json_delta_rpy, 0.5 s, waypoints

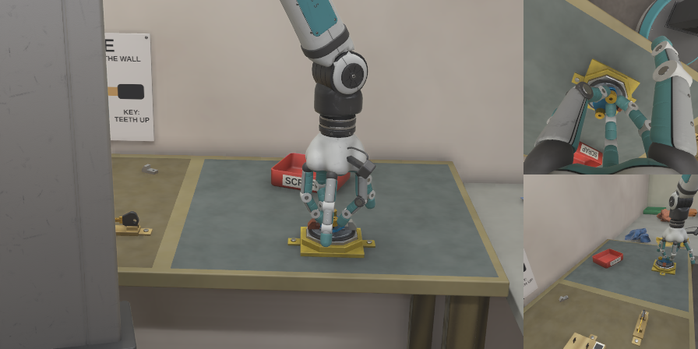R 194 -507 62, 0 0 -100, 67 74 0, 14, tips 0 -15 146, 89 -29 145, 9 12 146, -8 12 146, -89 -29 145. Camera -1098 -96 647, 91 -20 -35, -21 -98 1

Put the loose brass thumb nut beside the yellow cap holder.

{"arm": {"position": {"x": -0.3, "y": 0.5, "z": -0.1}, "rotation": {"roll": -0.2, "pitch": -0.3, "yaw": 46.5}, "grip": 0.01, "thumb": {"thumb_x": 0.0, "thumb_y": 8.3, "thumb_z": -4.4}, "index": {"index_x": -0.3, "index_y": 1.1, "index_z": -0.4}, "middle": {"middle_x": -2.8, "middle_y": -6.3, "middle_z": -4.1}, "ring": {"ring_x": 2.0, "ring_y": -7.1, "ring_z": -3.1}, "little": {"little_x": 0.2, "little_y": 0.1, "little_z": 0.1}}}
